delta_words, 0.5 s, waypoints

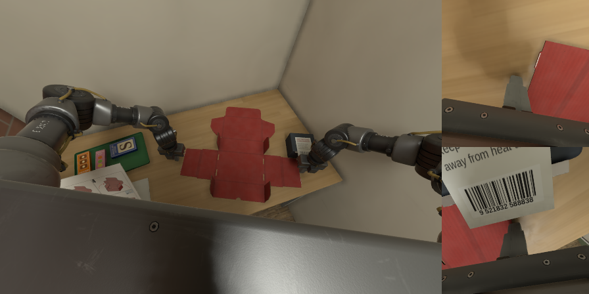R 396 761 301, 0 100 -1, 99 0 -10, 0. L -224 760 365, 0 100 -1, 99 0 -10, 0. Base. Head 8 60. Camera 1565, 0 87 49, 100 0 0

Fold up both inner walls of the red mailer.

R right 1 up 1 near 1 tipaway 0 open 1 L right 1 near 2 tipaway 0 B500500500
